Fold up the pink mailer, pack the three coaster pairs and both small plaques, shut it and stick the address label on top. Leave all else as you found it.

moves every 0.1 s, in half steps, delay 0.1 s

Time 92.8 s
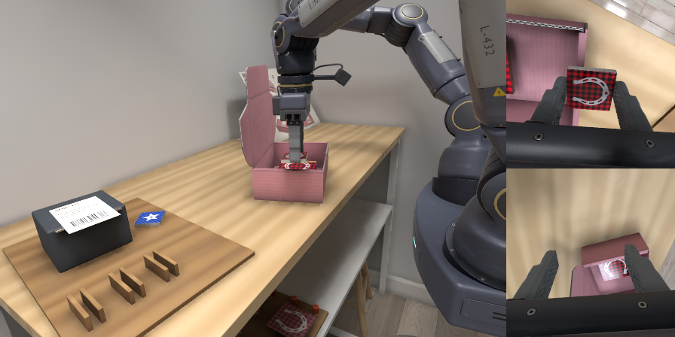C520 R530528503494598480590497457070e607487495 L520554412500600500475499403049e551470345

L537548572
L526578545
L512600518
L503600505
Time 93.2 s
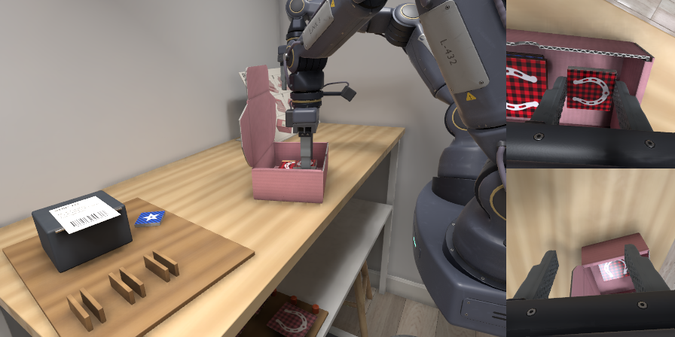C520 R530528503494598480590497457070e607487495 L525568424500600500475500403049e544474356

L501572497
L501542497500502500514
L501516497
hold
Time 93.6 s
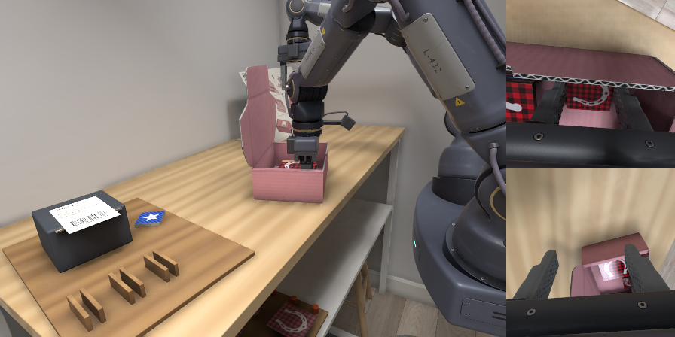C520 R530528503494598480590497457070e608487495 L525578424500600500474500403051e541476360

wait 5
L501498497
hold
L499498498
hold
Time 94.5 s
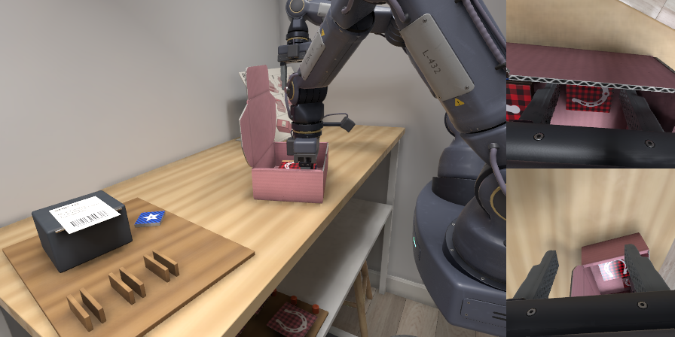C520 R530528503494598480590497457070e608487495 L525579424500600500474500403063e541476361

L501498497
hold
L502474499
L501430502
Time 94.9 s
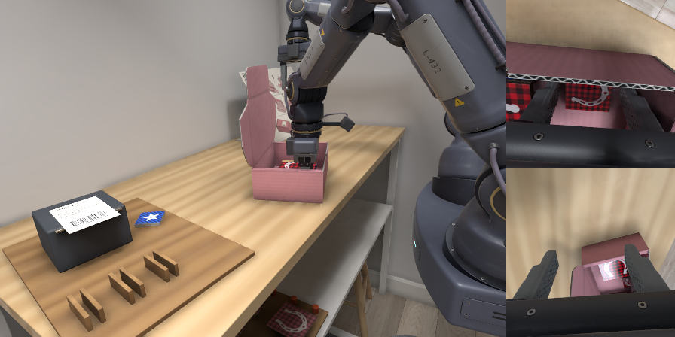C520 R530528503494598480590497457070e608487495 L525577423500600500474500403063e542476360

L502398499
L499390491
L486402469501498502500
L471430437499496503500
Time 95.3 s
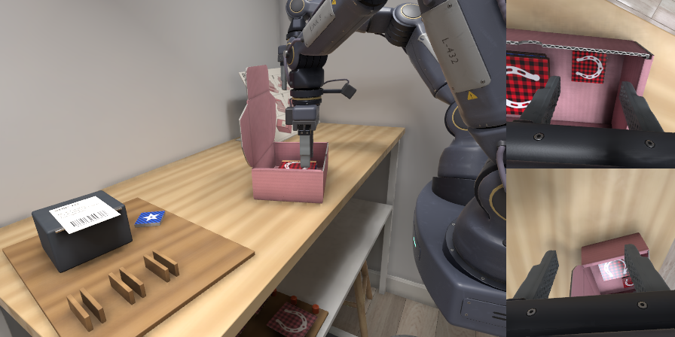C520 R530528503494598480590497457070e608487495 L524556421499600500474500403063e548471351

L460462411501492504507
L454486398501490504500
L453496396500490507500
L454498398500490507500
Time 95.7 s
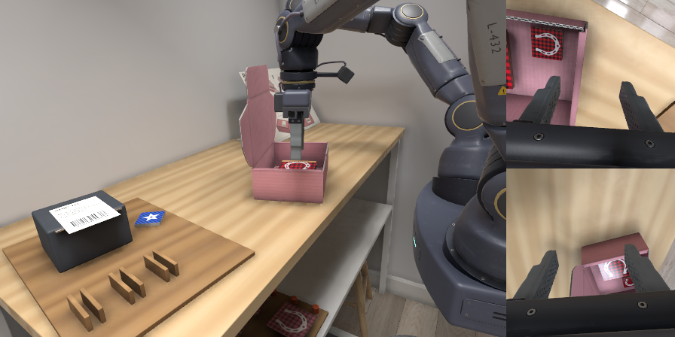C520 R530528503494598480590497457070e607487495 L515551402496600501481500402063e556468337

L451500398500488507500
L448500400500488507500
L435500416500488507500
L418502445500490507500
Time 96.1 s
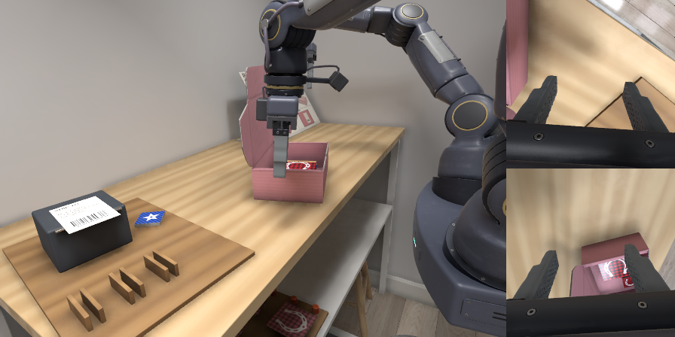C520 R530528503494598480590497457070e607487495 L503551382491600501489500401070e562468329

L400504479498488508500
L395504509498488508500
L395504531500488507500
L396504535501490509500e422534546
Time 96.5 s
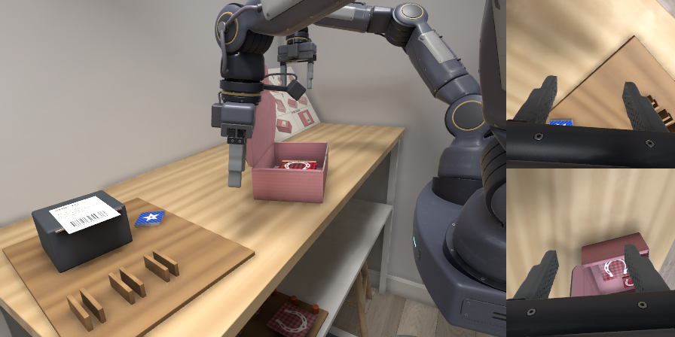C520 R530528503494598480590497457070e607487495 L482553382486599500497499400070e549471336

L396504535501490509500
L394504536501488509500
L395506538501490509500
L396510540500492507500
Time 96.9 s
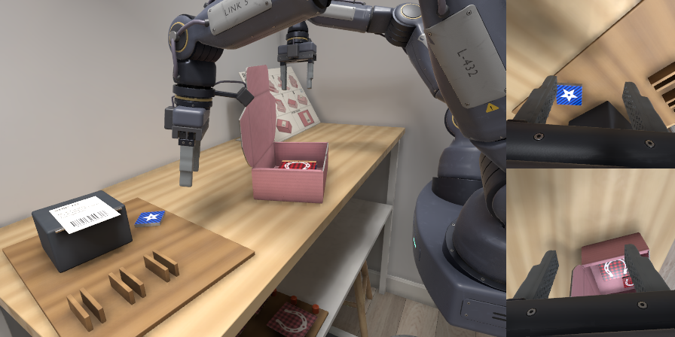C520 R530528503494598480590497457070e608487495 L462554388482598499504499400070e538477343

L406528533501494504500
L425558525
L453560513
L481532504
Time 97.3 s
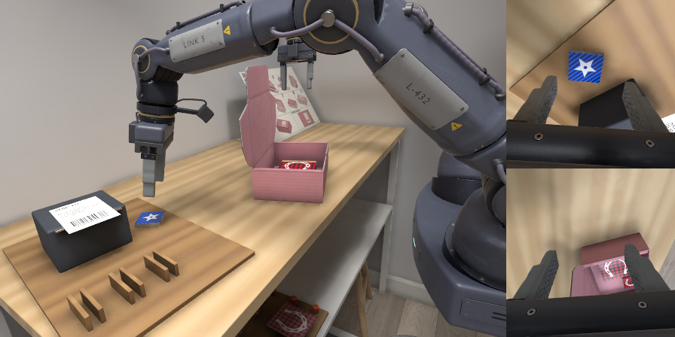C520 R530528503494598480590497457070e608487495 L443563393480598498507499400070e522492355

L497506502
L503498501
hold
hold
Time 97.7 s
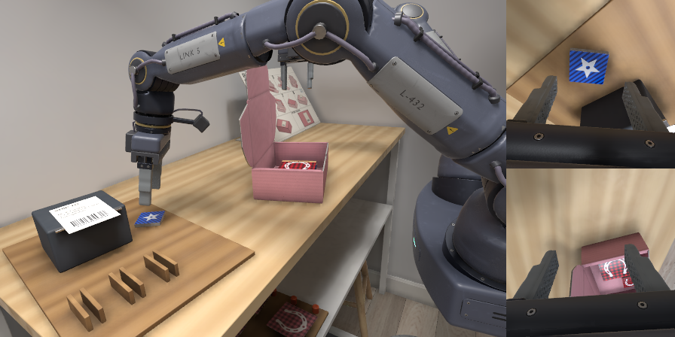C520 R530528503494598480590497457070e608487495 L443564394479598498507500400070e522493356

hold
L503498501
hold
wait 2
L494540502
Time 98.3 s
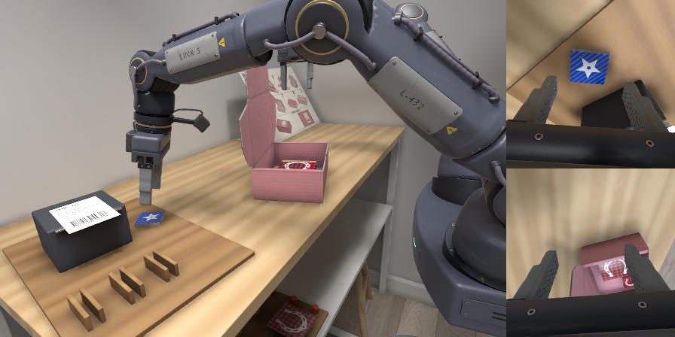C520 R530528503494598480590497457070e608487495 L443564394479598498507500400070e522493356

L488574504501502502500
L488570501
L493536497
L499512498500500500500
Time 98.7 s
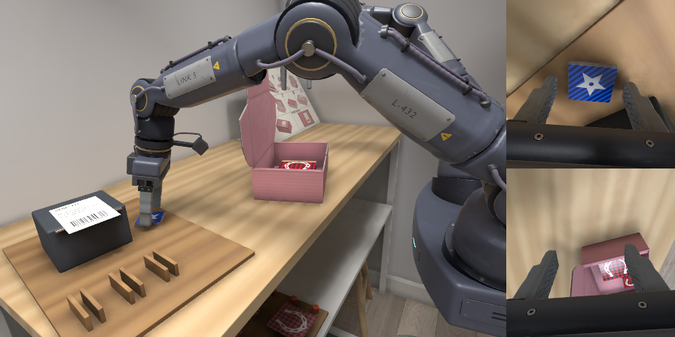C520 R530528503494598480590496457070e608487495 L441576395479598499506500400070e519497357

L502502499
hold
L502498499500500500460
L502498499500500500460
L502498499500500500460
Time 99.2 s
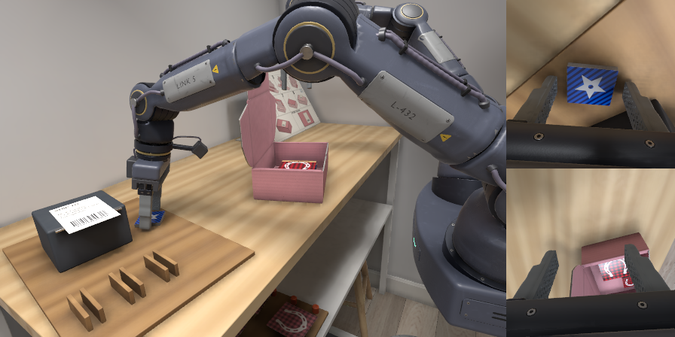C520 R530528503494598480590497457070e608487495 L440577395479598499506500400070e518498357

hold
L502498499500500500460
L502498499500500500490
L502500499500500500490
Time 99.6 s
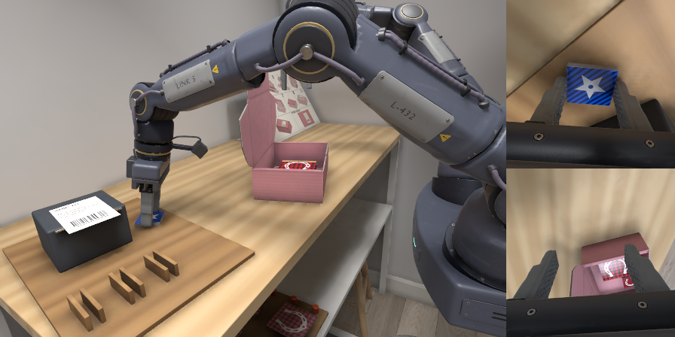C520 R530528503494598480590497457070e608487495 L440577395479598499506500400049e518498357

L502498499500500500490
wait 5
L525462495
L552430491
L580426482
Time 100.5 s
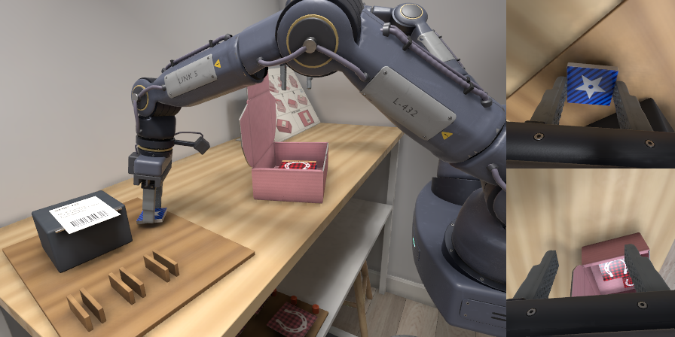C520 R529528503494598480590496457070e608487495 L443572394479598499506500400049e519496357

L594452471500502500500e561430448
L602466464500508500500
L603472463500512500500
L604474465501512497500
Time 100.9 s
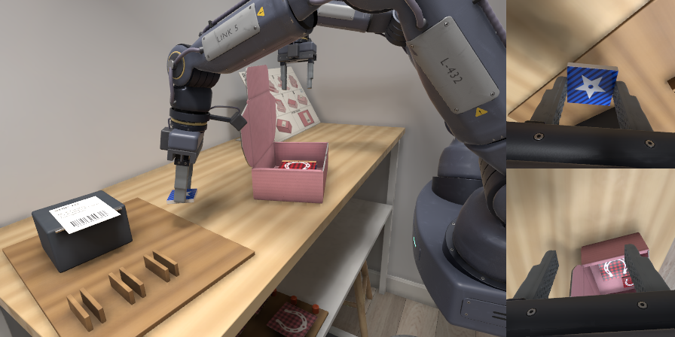C520 R530528503494598480590496457070e608487495 L465562388478598500501500400049e538477343

L603474466501512497500
L603474463499514498500
L604474465499514498500
L606474473499514498500
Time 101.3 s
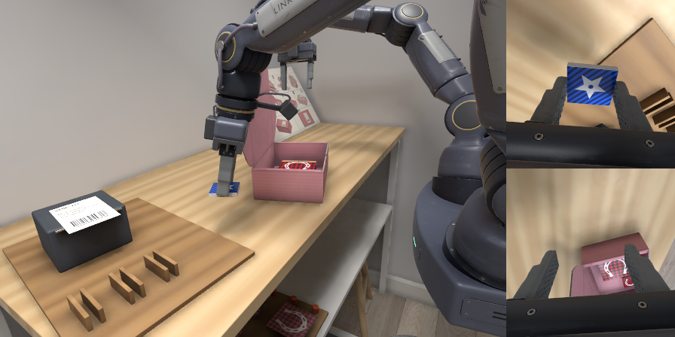C520 R530528503494598480590496457070e608487496 L484557381478598501493500400049e550471335

L604476489502514499500
L584482530502514499500
L563488571499514498500
L542496600499514498500
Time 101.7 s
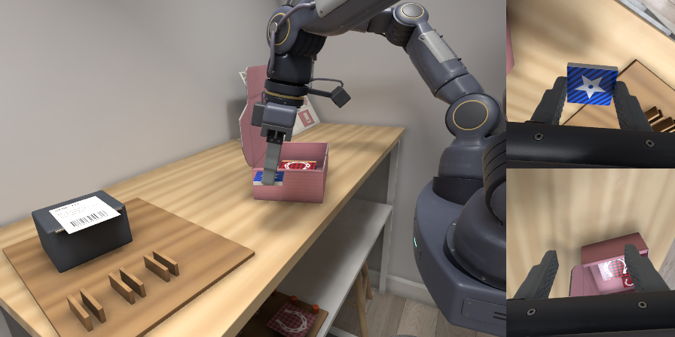C520 R530528503494598480590497457070e607487496 L504553386479598504482500402049e564467328

L529500609500514500500
L524498609502510499500
L523498608502506499500
L522504606501504502500
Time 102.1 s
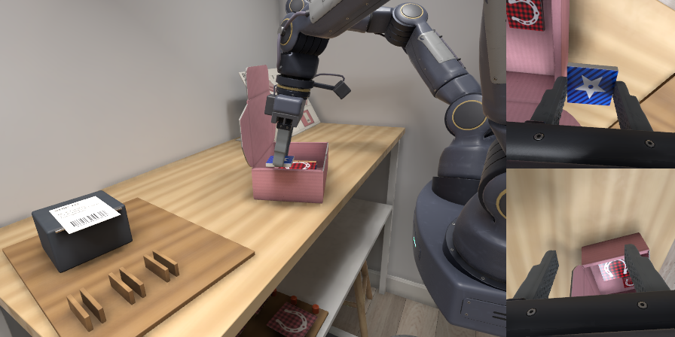C520 R530528503494598480590497457070e607487496 L509553406480598505476500403049e557468337

L519516601
L511546583
L500576556
L490598528502500499500
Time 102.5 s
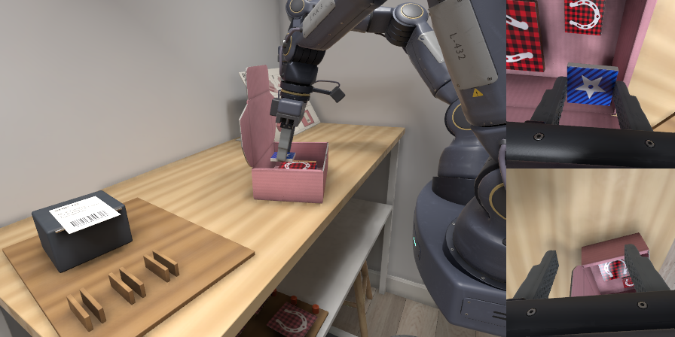C520 R530528503494598480590497457070e608487495 L511562426479598505474499403049e546472356

L487602509e458534541
L490574500
L498540497501500502514
L501514497501500502513
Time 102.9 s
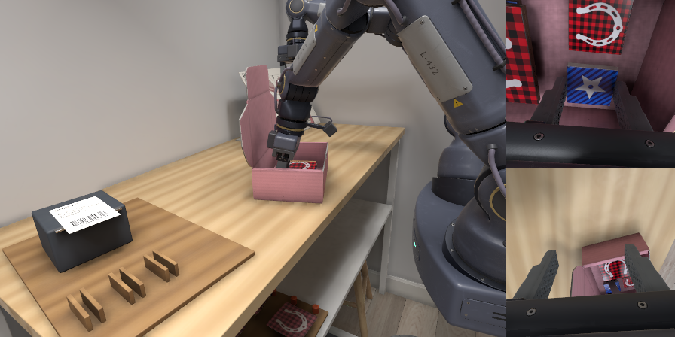C520 R530528503494598480590497457070e608487495 L509577428480598505474500403049e541477361

hold
hold
L501500497
hold
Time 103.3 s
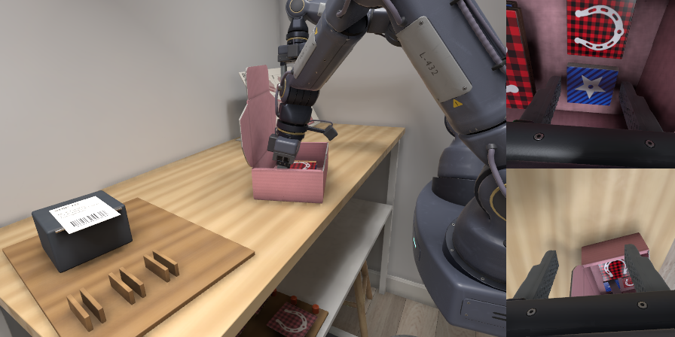C520 R530528503494598480590497457070e608487495 L509578428479598506474500403062e540477362

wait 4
L501498497
hold
hold
hold
R468496471501490502465 L513456498
R435492445502478503500 L526412499500500500460
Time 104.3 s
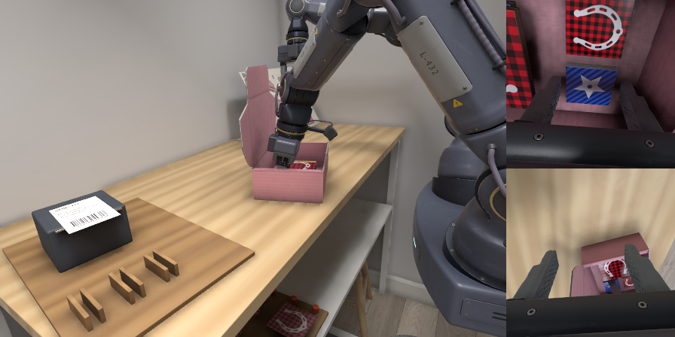C520 R529528503494598480590497457070e607487495 L509578428479598505475500403062e540477362

R420490429505474504500 L533388502500500500460
R423490434505476504500 L533388506502502499460
R453494457502484503500 L529390514509500496500
R482498481 L525390522519500492460
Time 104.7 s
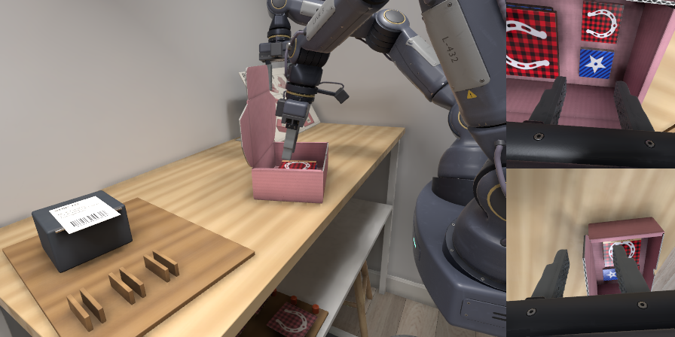C520 R513526489496598482597500474035e590491490 L516552430480598508474503403036e550471353

L518392529526500489464
L514392534531502488500
L511394536532502490500
L512396538532502490500
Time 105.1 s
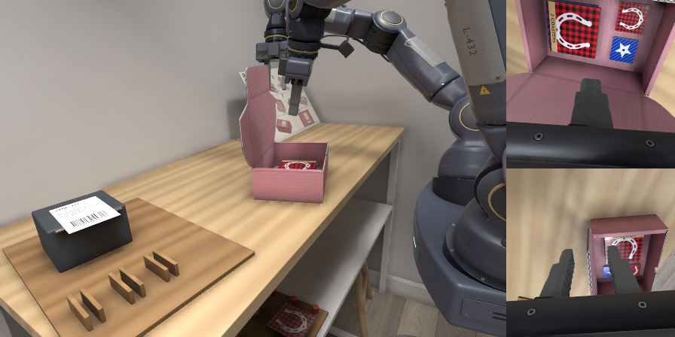C520 R513526489495598482597500474035e590491490 L519533435487596526474522406000e553469348

L513394540534500489500
L509394542533500487500
L496402551534502489500
L479418565534502489500
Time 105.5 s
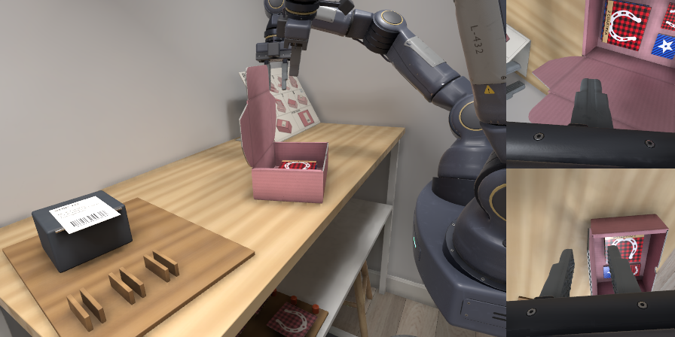C520 R513526489495598482597500474035e590491490 L520511444494588547477545414000e554468344

L456450574534500489500
L437476582533500487500e438532548
L426494583522500492500
L428500579512500496500
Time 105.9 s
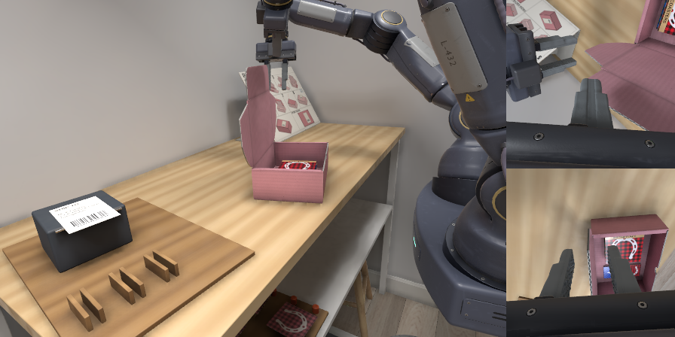C520 R513526489495598482597500474035e590491490 L510502460501575566481565426000e546472351

L459502550
L485502517
hold
hold
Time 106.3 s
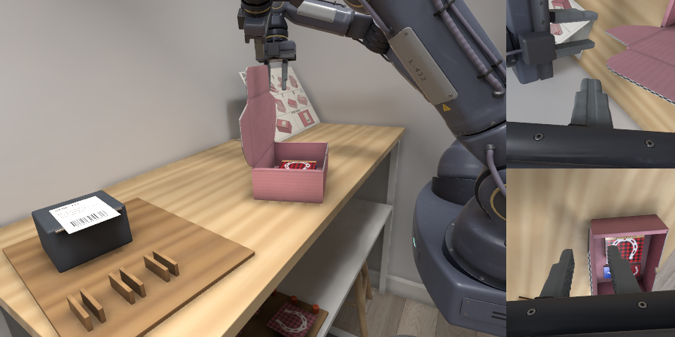C520 R513526489495598482597500474035e591491490 L502502469502573568481567428000e539478363

hold
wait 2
R501498497
hold
hold
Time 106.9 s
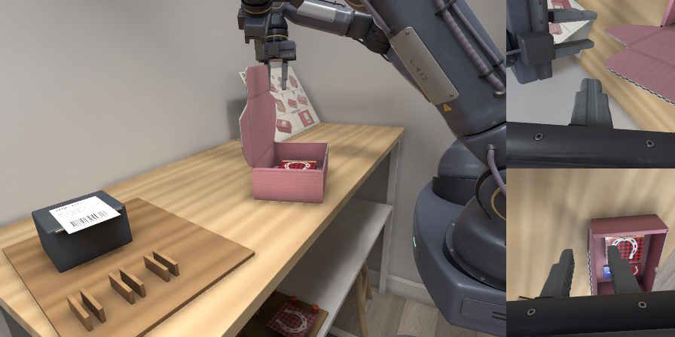C520 R513526489495598482597500474035e591491490 L502502469502573568481567428000e539478362

R502498499
hold
R501508497 L502506499
R499526491 L502518499
R498542489 L499528498
R499546491 L501530497
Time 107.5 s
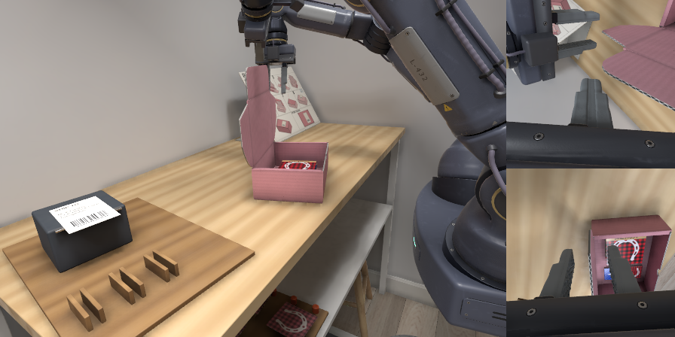C520 R512530488495598482597500474035e591491491 L502505469502573568481567428000e538478362

R500546490 L502530499
R499544488e503514515 L502528499
R499534491 L501524497
R501518494
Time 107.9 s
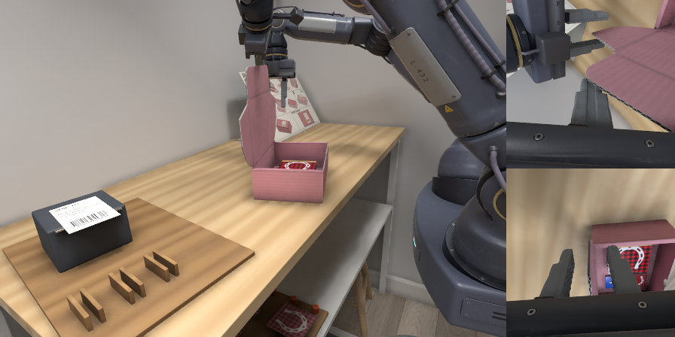C520 R512540486495598482597500474035e592494494 L502511469502573568481567428000e537479360

hold
hold
R502496499500500500465
hold
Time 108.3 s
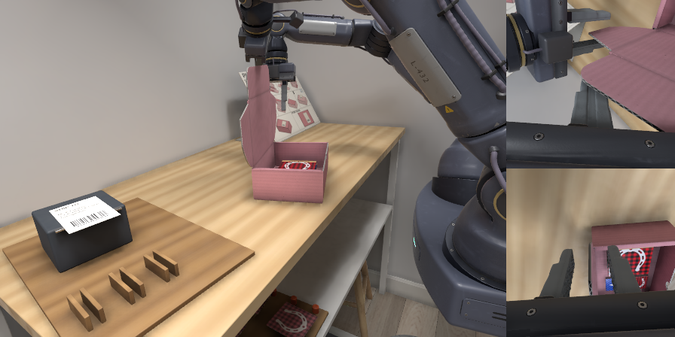C520 R512541486495598482597500474035e593494494 L502512469502573568481567428000e537479360

hold
hold
hold
hold
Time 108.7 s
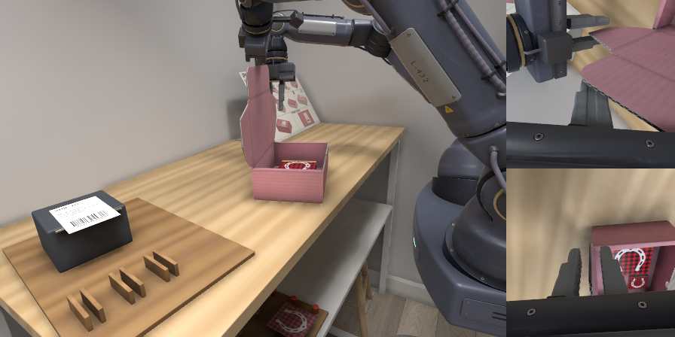C520 R512541486495598481597500474005e593494494 L502512469502573568481567428000e537479360

hold
hold
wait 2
L520492494
L538486488
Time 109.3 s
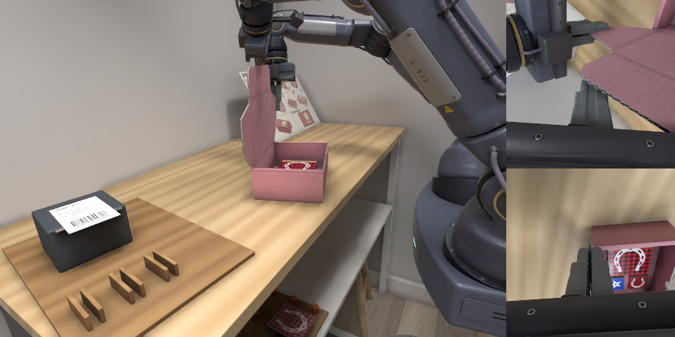C520 R512541486495598481597500474002e592494494 L503512469502573568481567428000e538478360

L547488484
L546500485
R502500499 L544516487
L544528487499502498500
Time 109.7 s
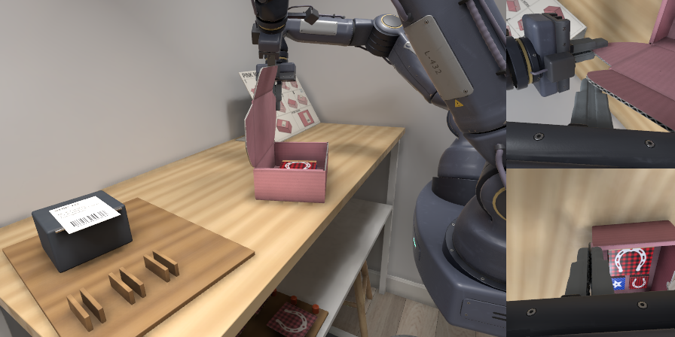C520 R512541486494598482597501475002e593493494 L510511467501573568481567429000e542475356

L540542487
L531554488
L529562490
L531566488
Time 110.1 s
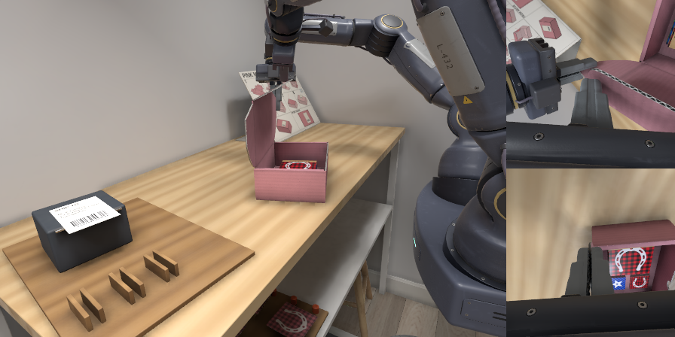C520 R512541486494598482597501475002e593494494 L518521465501573569481568429000e544473351

L519560492
L501556497
L485552503
L475542505
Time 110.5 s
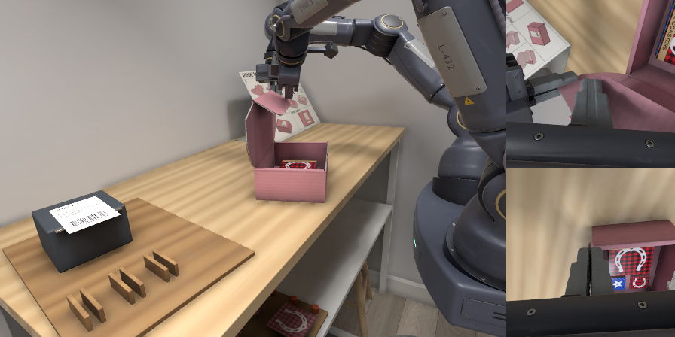C520 R512541486494598482597501475002e593494494 L519530464501573569481568429000e544474351

L472532505
L475524505
L482514502
L496504498
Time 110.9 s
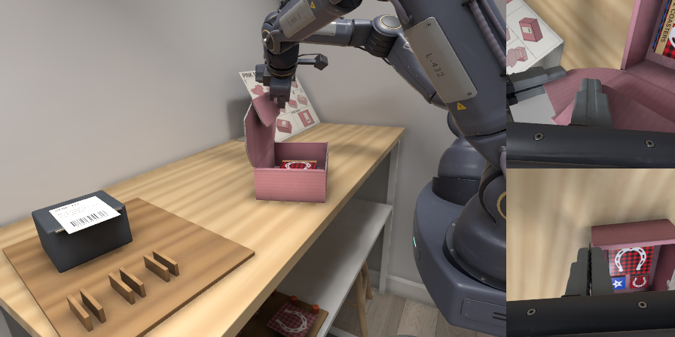C520 R512541486495598481597500474002e592494494 L514535466502573568481567429000e540476353

L520486491
L542472483
L549472466
L545486449
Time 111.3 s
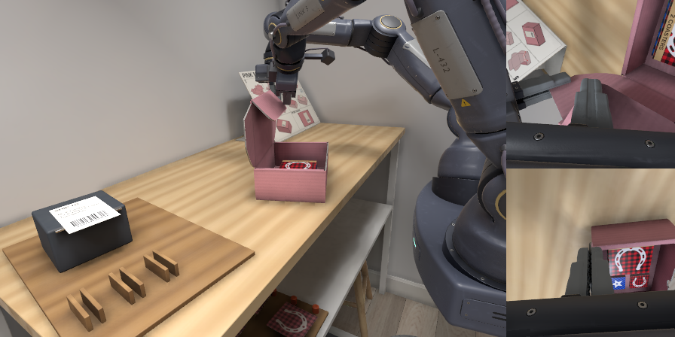C520 R512541486495598481597500474002e592494494 L519531464502573568481567428000e542475351

L537494438498504501500
L528496435496510505500
L513494430494522512500
L499494428492534517500e504502456
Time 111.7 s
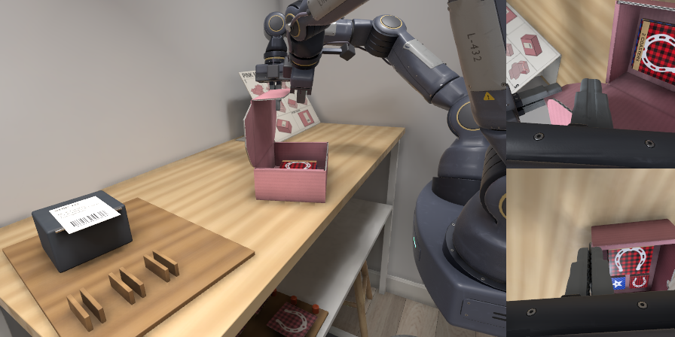C520 R512541486495598481597500474002e592494494 L526530449504575566473565429000e551470338

L487496429489542520500
L483496429488544521540
L482494432489544520500
L481494430489544520500
